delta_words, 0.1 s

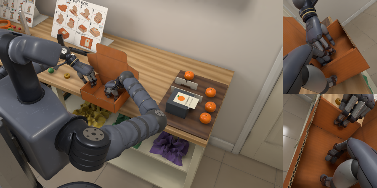R -139 998 988, 0 100 0, -73 -1 68, 33, tips 16 22 124, 23 69 125, 6 70 124, -10 41 62, -22 40 56. L -266 968 1056, 27 95 -13, -86 30 42, 18, tips 16 -34 123, 24 -67 125, 7 -68 125, -10 -41 62, -21 -39 56. Base. Camera 1815, 1 70 71, 100 -2 0

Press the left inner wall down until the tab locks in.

R right 1 down 15 near 1 tipaway 0 close 3t500503500i500501500m500500500r500500500l500500500 L left 1 away 3 tipnear 4 tipright 9 close 17t500495498i499505499m499506498r500500500l500499499
